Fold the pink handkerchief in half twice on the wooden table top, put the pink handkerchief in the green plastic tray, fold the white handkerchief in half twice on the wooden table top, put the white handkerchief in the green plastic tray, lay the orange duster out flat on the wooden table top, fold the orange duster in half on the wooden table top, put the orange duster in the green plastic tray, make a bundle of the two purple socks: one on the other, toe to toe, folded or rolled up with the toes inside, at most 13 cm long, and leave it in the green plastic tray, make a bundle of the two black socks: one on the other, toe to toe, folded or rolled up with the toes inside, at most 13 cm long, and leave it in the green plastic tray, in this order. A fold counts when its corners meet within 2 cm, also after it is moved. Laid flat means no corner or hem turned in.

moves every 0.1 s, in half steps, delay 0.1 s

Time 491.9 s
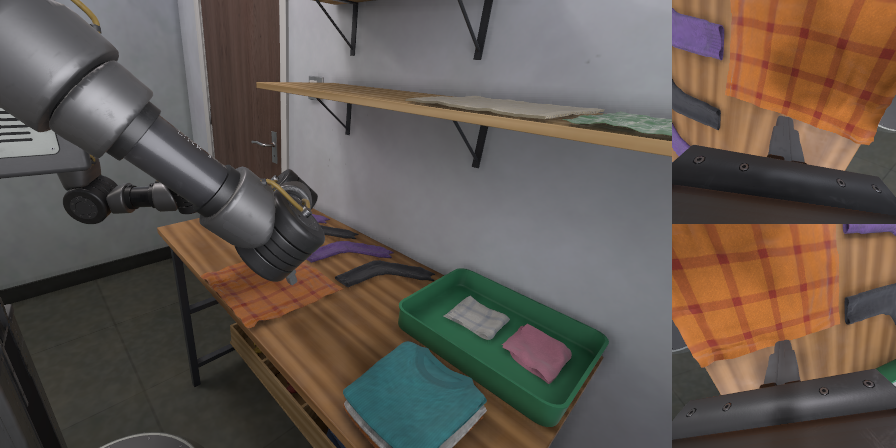C525 R477628438521595523571468563000e483558363 L436628485526595518429531437000e351586460

R449504459 L449502457
R454504465e495508486 L456504463e464492536
R460504469e504496494 L462504468e474490534
R466504472e510490499 L468504472e476490533
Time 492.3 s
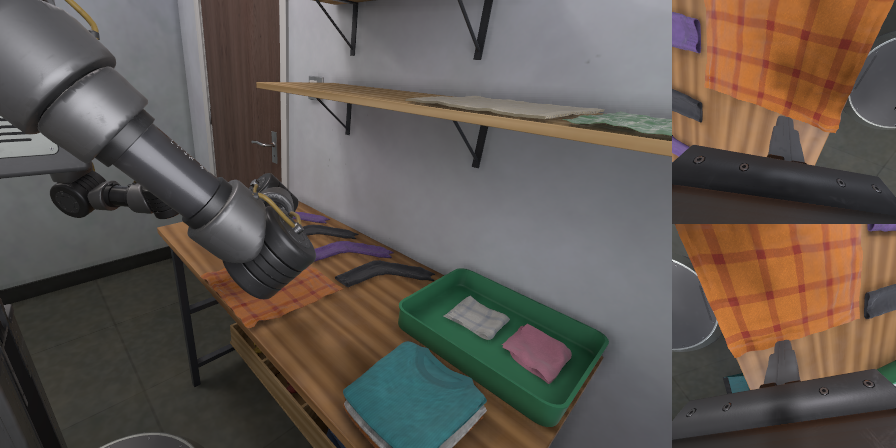C525 R467628430521595523571468563000e480562358 L426629476526595518429531437000e340585466

R471504476e510488503 L471504476e478490529
R483502485e508492503 L481502485e487494517
Re504496502 Le496498506
hold
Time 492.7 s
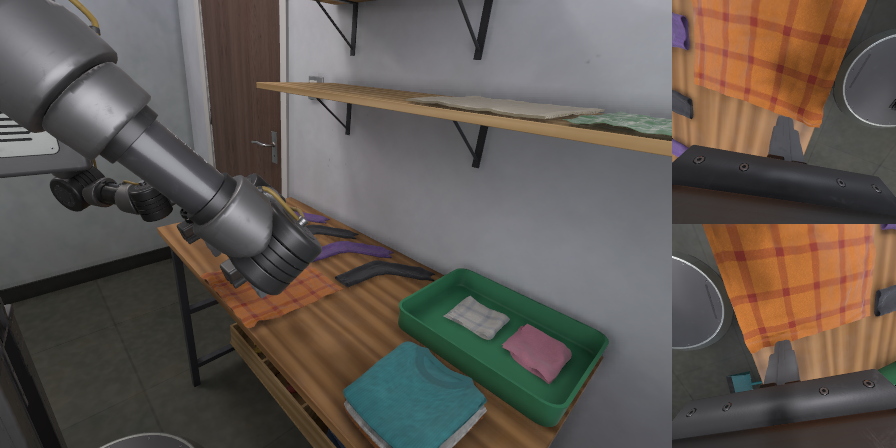C525 R462629426521595523571469563000e482560358 L421629472526595518429531437000e336583472

hold
hold
hold
hold
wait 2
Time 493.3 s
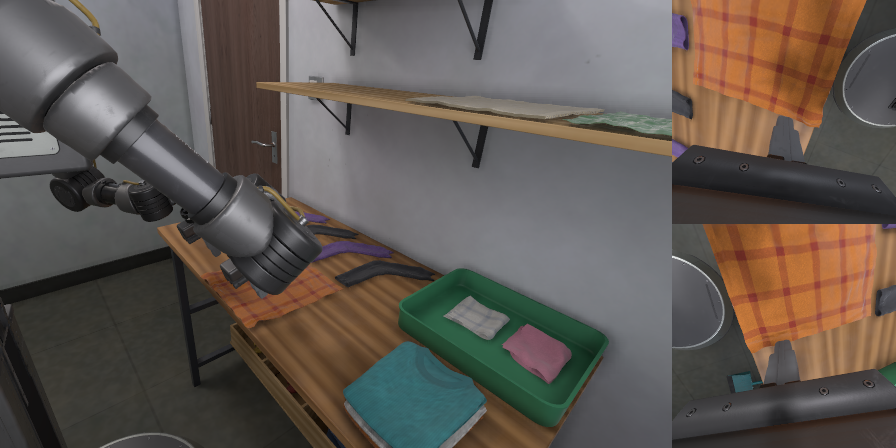C525 R462629426521595523571469563000e482560358 L421629472526595518429531437000e336583472

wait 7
R492510494498500502500 L494508496500500502500
R487520489498500504500 L489520489498500504500
R481532485496500506500 L485532485496500506500
R481540485496500506500 L483540483496500506500
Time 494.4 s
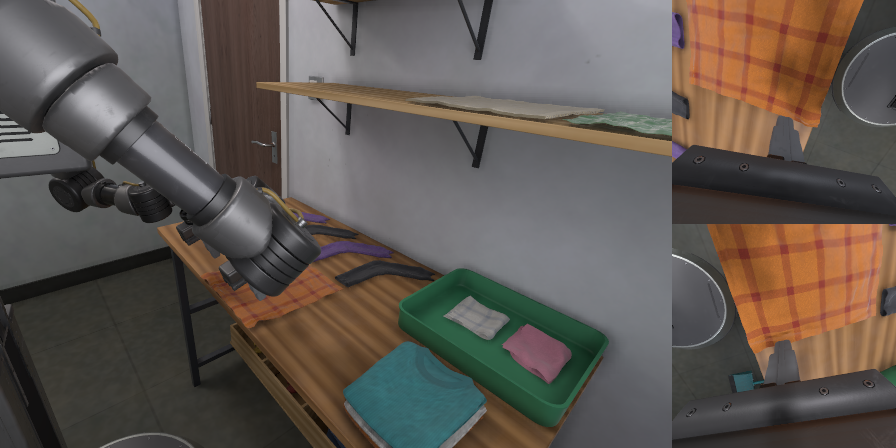C525 R461632425519596522572471564000e481561357 L420632471524596517428529437000e334584466

R483546487496500506500 L485546485496500506500
R489548489496500504500 L487548489496500504500
R492540494 L492542494
R496532496 L494532496
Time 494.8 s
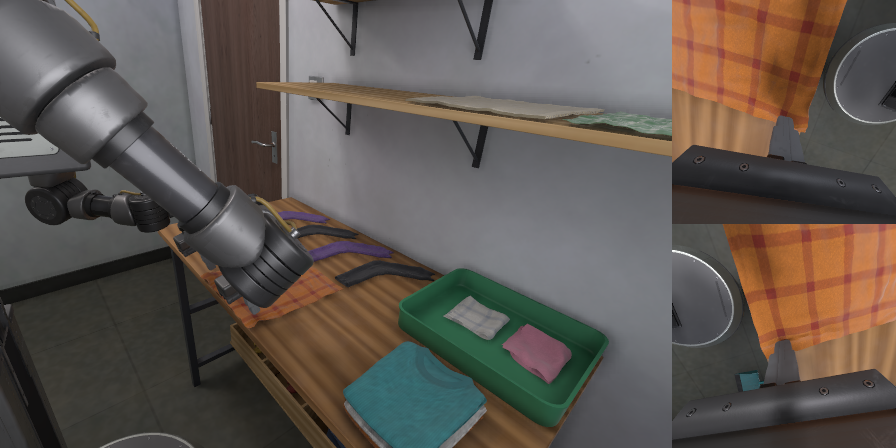C525 R458640423516597519572475564000e479563355 L417640468521597514427525436000e333586453

R498518498 L498518500
hold
L502500502500500500500
hold
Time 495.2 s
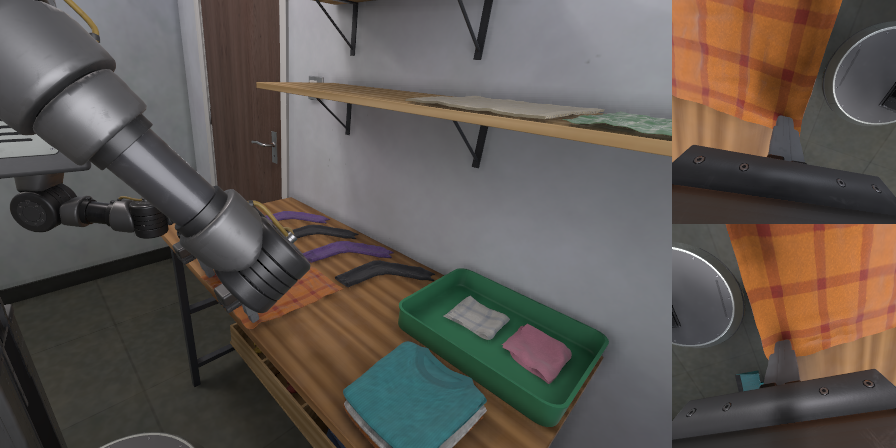C525 R457644422516597518572476565000e478564354 L417645468521597513427525436000e333586445

hold
R500502500 L500502500
R500504500 L500504500
R500508500 L498508498
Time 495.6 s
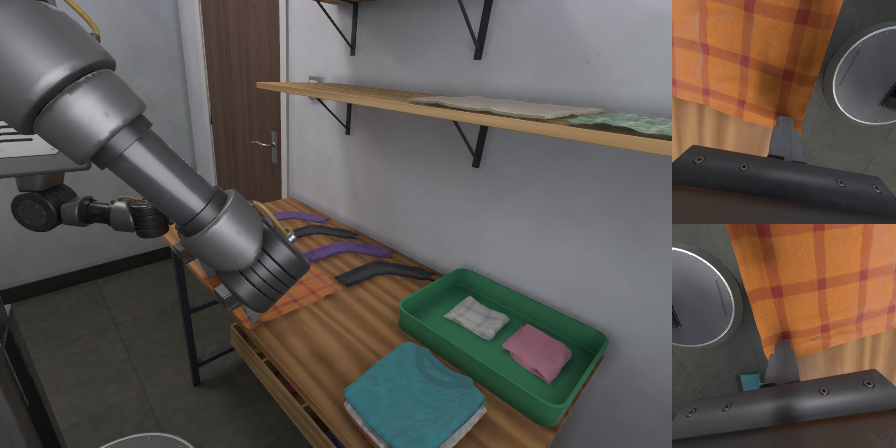C525 R457644422516597519572475564000e478564354 L417645468521597513427524436000e333586444

R500506500 L498508498
R500504500
hold
hold
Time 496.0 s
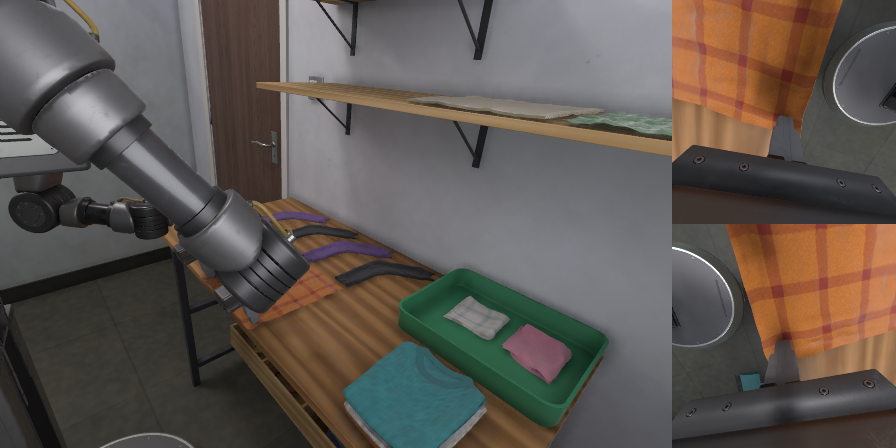C525 R457645422516597519572475565000e478564354 L417645468521597513427525436000e333586444

R498502498 L498504500
R496502494 L494504498
R493502490 L490504495
R491502487 L487504491
R491502487 L485504491
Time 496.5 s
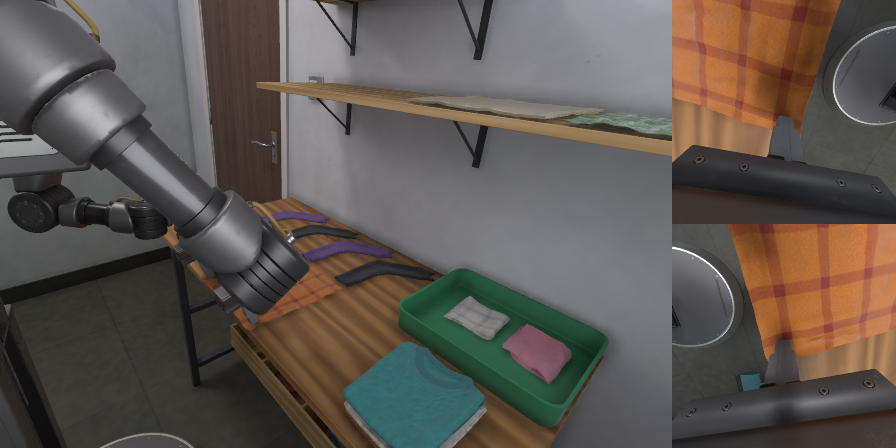C525 R457645421516597519572475565000e478564353 L416645468521597513427525436000e332586444

R493502488 L485504491
R495502488 L488504493
R495502490 L490504493
hold
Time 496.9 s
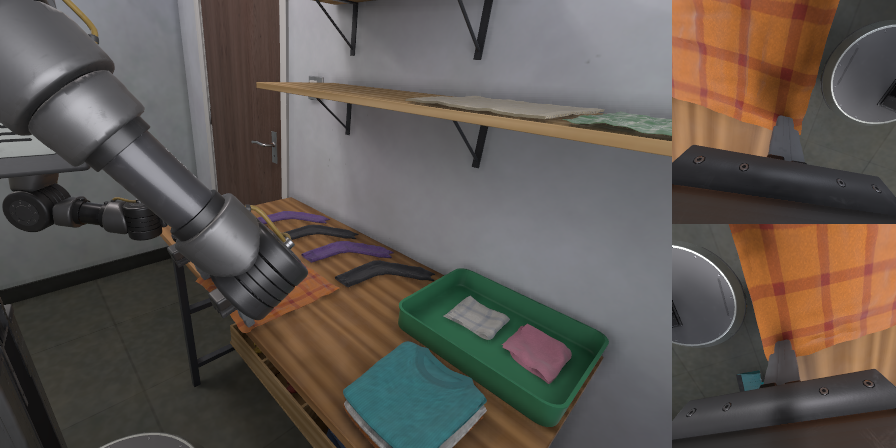C525 R455645419516597519572475565000e478565351 L413646466521597513427525436000e329585444

hold
hold
R502490500502502498510 L500490500502500498510
R502480500502502496508 L500478500504498496508
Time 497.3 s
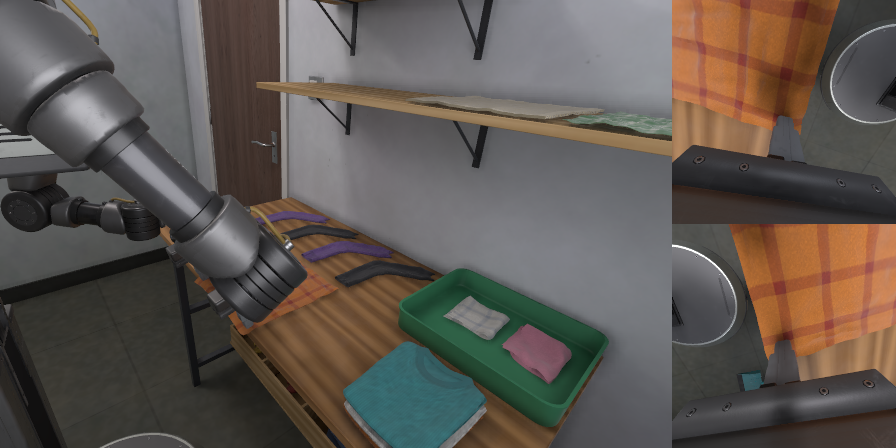C525 R455645418516597519572475565000e477565351 L413646466521597513427525436000e329585444

R500472498505500492500 L502472498508498495500e500498566
R496472498505500490512 L500472496508500495507e503496574
R494476496509500487500 L494476496511500491500e502494570
R492480495513500483513e513490489 L490480493515500485514e497494552
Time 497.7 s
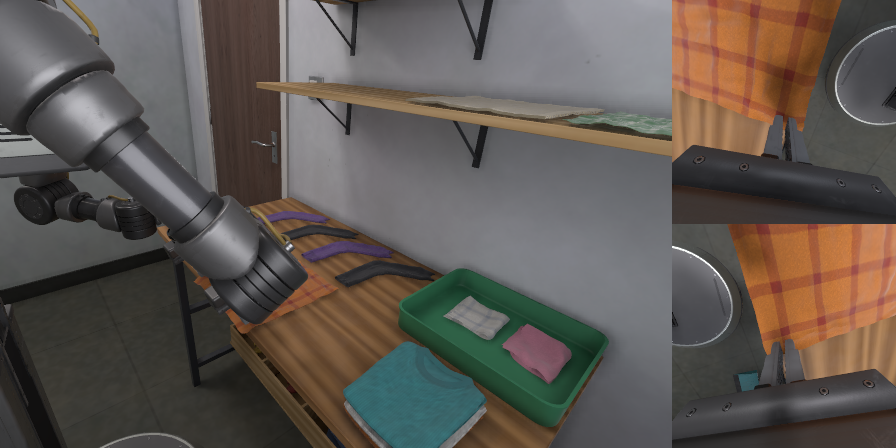C525 R455641418521595521571470563007e477565349 L413641465524595518429530437006e328585455

R487482491517500477500e530474498 L487482489519498481500e485496511
R481480489520502475509e546454531 L485482485521498477509e468496470
R479486483520502475500e547440577 L481488483521498477500e451494449
R481492483519500477507 L479494485523500477507e445492446
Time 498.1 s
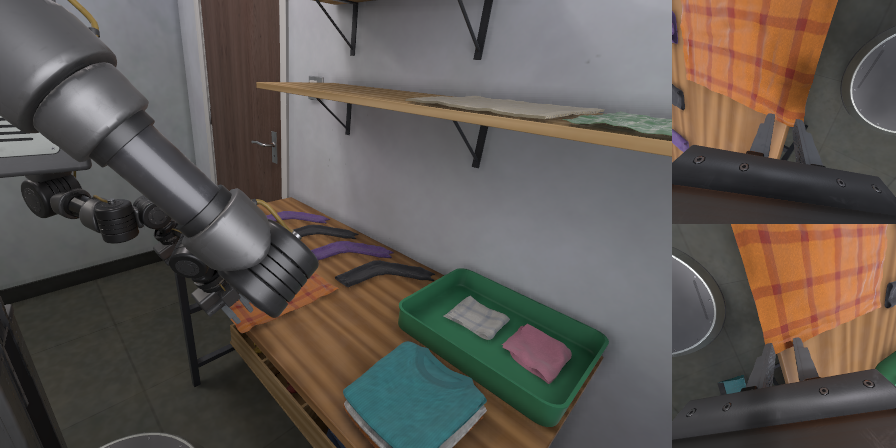C525 R451636416536587533566451558029e485557355 L410637463537587531435549442029e322584456

R481502479519500477500 L479502485523500477500e449488459
R481512479520500475506 L477510483521500477506
R483520479518500475500 L481516483519500477500
R483524483517500477500e437534550 L485522485519500477500
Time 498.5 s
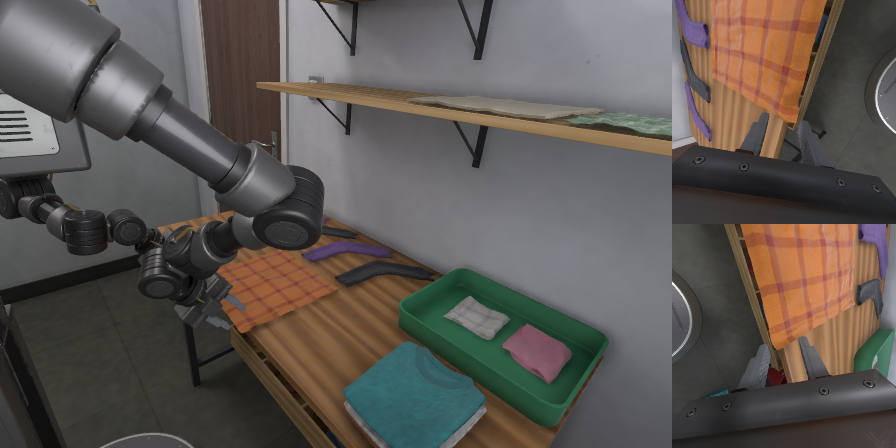C525 R449636413548576543557435550042e484550375 L407637460548577543443564449042e315582450

R489526487515500483500e443542516 L491524489515500481500
R494528496511500489500e454538503 L496526494511500487500
R500528500506500492500e462530502 L500526500506500492500
R500526502504500494500e468524502 L504526502504500494500
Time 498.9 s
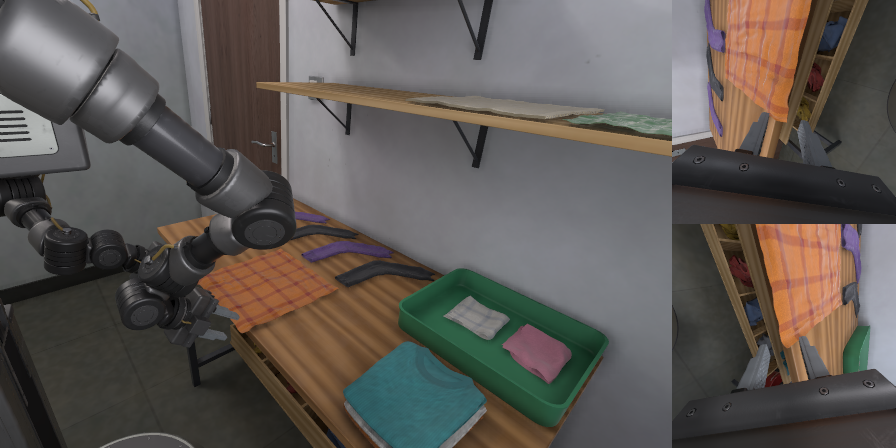C525 R447641410557564551548423543042e472557383 L404642458557564551452576457042e312581449

R502518502e478516501 L504518504
Re490508499 L502508502502500498500
hold
hold
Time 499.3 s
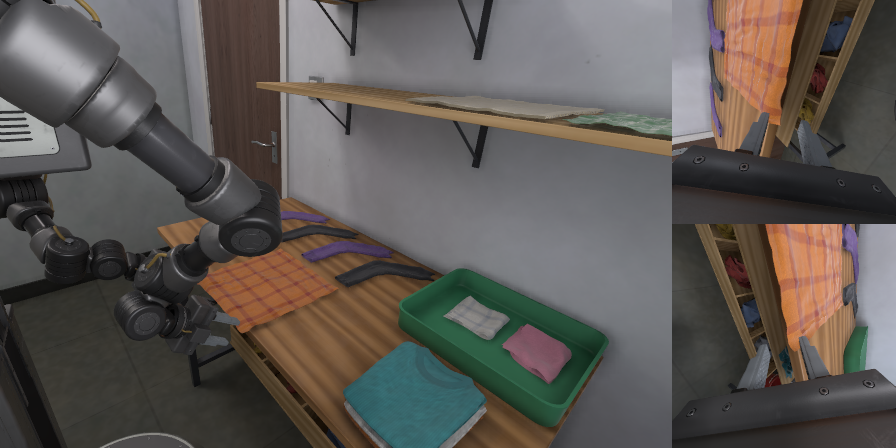C525 R447645411559562553546421541042e468560383 L405645458559562552454579459042e313581449

hold
R506502504 L506502504
R511502511 L511502511
R519504517 L519504517
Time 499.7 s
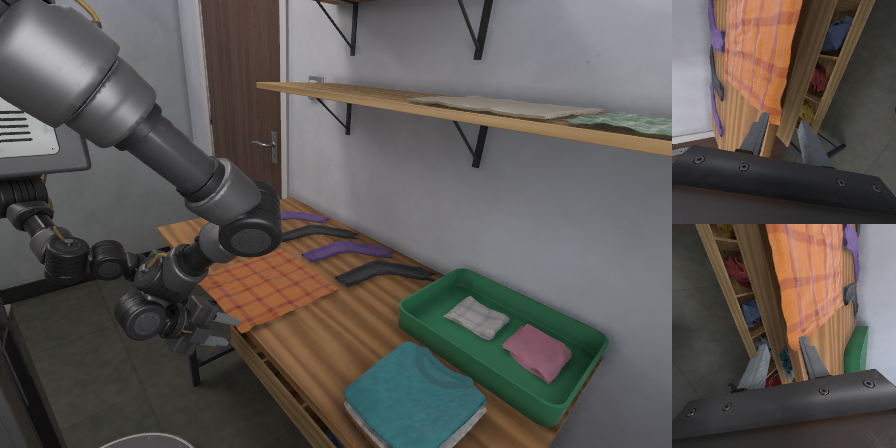C525 R447645411559562552546421541042e468560383 L405645458559561552454579459042e314581448

R523504519e495492516 L523504521
R525506522e487496519 L525506522
R523504521e476500525 L525504522
R517502517e477498521 L521504519
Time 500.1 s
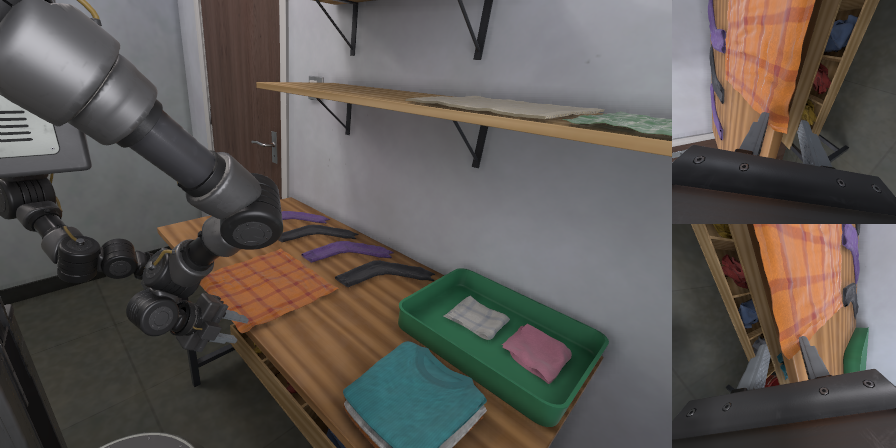C525 R451646415559562553546421541042e467558387 L409646462559561552454579459042e317582451

R509500511500502498500e487500511 L517502515
Re496500500
hold
R500500498 L500500498
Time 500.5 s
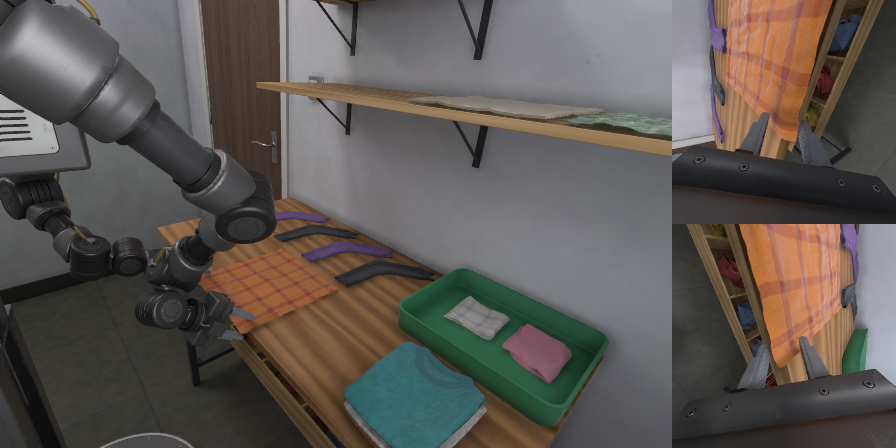C525 R454646417560561552546421541042e464558390 L413647465559561552454579459042e319583452

hold
hold
R498494500 L498494500
R498488498 L498488498
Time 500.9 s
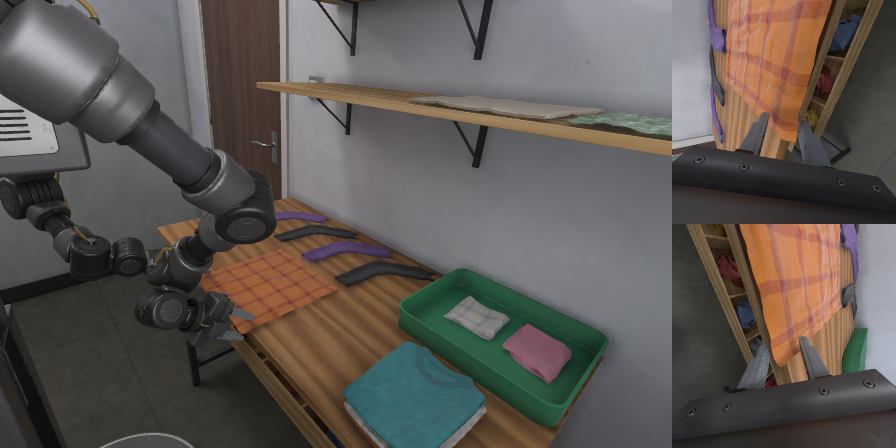C525 R454646417560561552546421541042e464558390 L413647465559561552454579459042e319583452

R496484496 L496486496
R498484496 L496486496
R498490498 L498490498
L500496500
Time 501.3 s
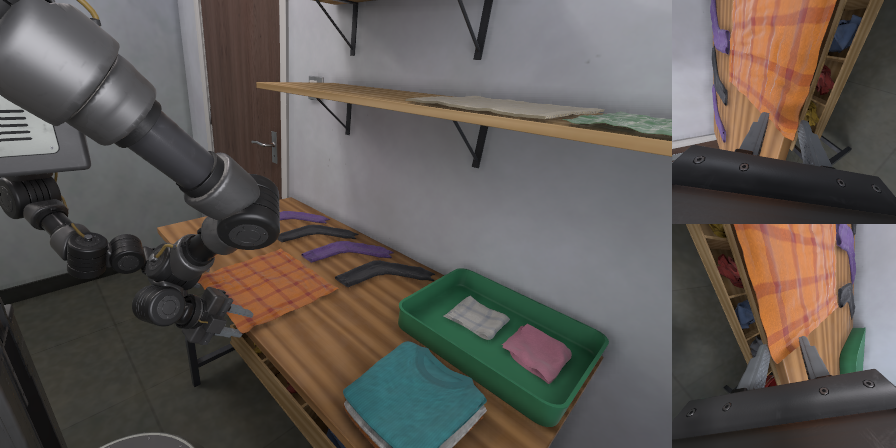C525 R453643416560561552546421541042e467559386 L412644465559562552454579459042e318583452

hold
hold
hold
hold
R498500498500500500491 L498500498500500500491
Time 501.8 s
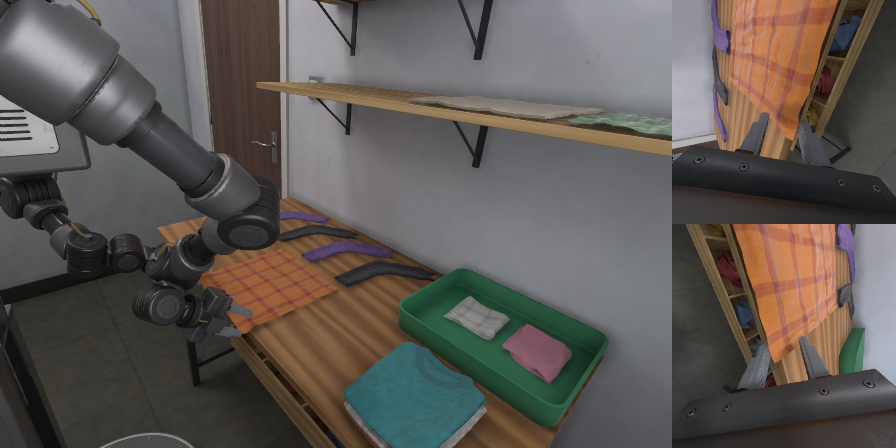C525 R453643417560561552546421541042e467559386 L412644465559561552454579459042e318582452

R496502498500500500481 L496502498500500500481
R496504498 L496504498
R496504498500500500489 L496504498500500500473
L496502496
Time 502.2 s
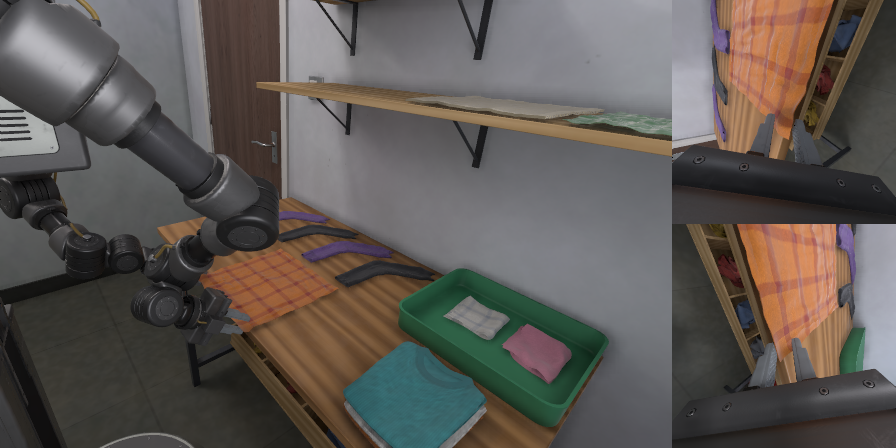C525 R453644416560561552546421541016e466559386 L412645464559561552454579459019e318582452

R496502496500500500493 L496502496500500500493
R498504496 L498504496
R496504496 L498504498
L498502498
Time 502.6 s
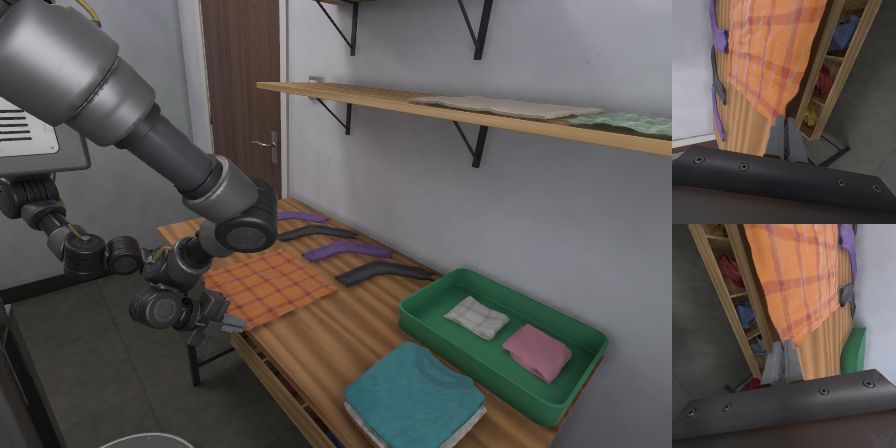C525 R452644415560561552546421541004e466560385 L411645464559561552454579459004e317582451

hold
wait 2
R500500500500500500495 L500500500500500500495
hold
hold
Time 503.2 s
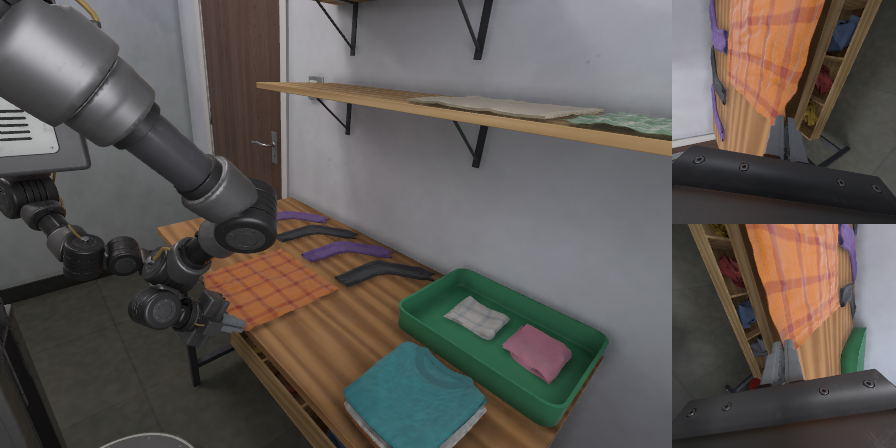C525 R452644415560561552546421541004e466560385 L411645463559561552454579459003e317582451

hold
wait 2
R502492500498500502500 L502490502498500502500
R502482502496500504500 L504480504498500504500
R506476504496500506500 L508474506496500506500
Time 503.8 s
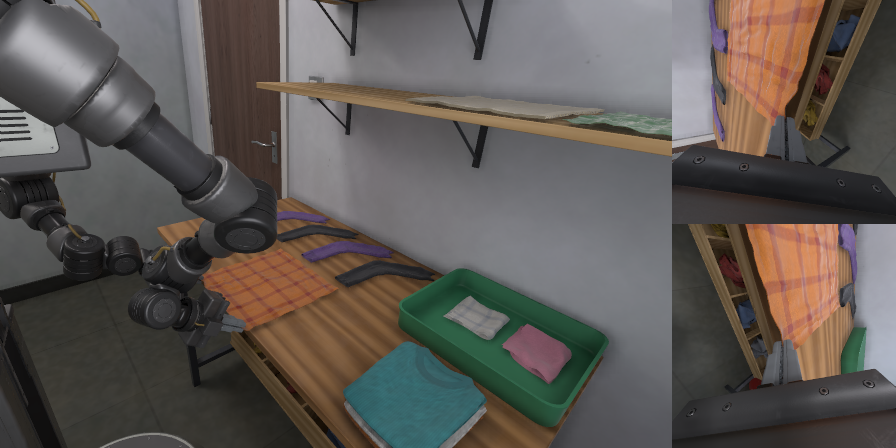C525 R452644415559562552546421541002e466560385 L411645464559562552454578459002e317582452

R508474505496500506500e525494480 L508476506496500504500
R508474506496500506500e527492480 L509474509496500504500
R508474506496500506500e529490482 L511474511496500506500
R511474511496500506500e533478490 L515474511494500508500
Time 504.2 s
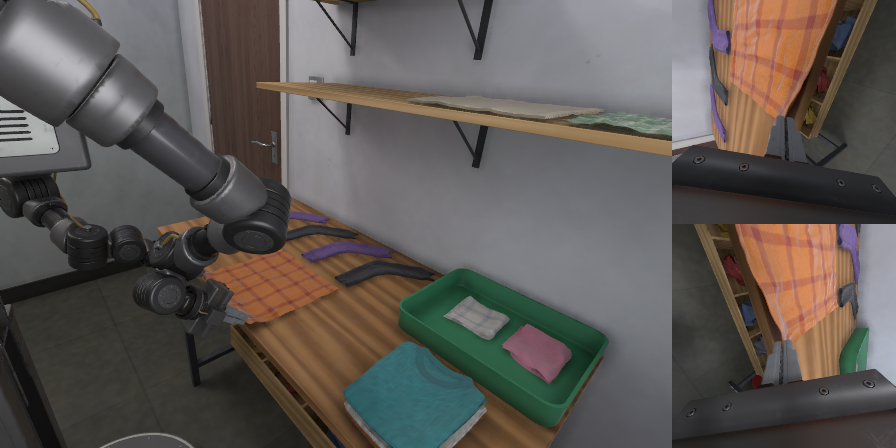C525 R453638417556566549549425544002e473558380 L413639465556566550451575456002e317582453

R515472513494500508500 L517474513494500508500
R523472519491500509500 L523472517491500509500
R527472522491500511500 L527470522491500511500
R532472526491500511500e541444517 L530472526489500511500
